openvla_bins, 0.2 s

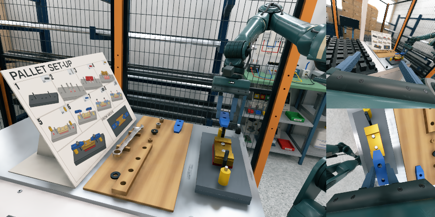R 199 24 668, -15 98 8, -97 -17 20, 30. L 361 122 14, -72 -25 65, 70 -24 68, 110. Base. Camera 376, 8 -93 -37

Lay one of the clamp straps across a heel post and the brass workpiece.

130 131 130 128 128 127 48 128 128 128 128 128 128 255 128 128 128
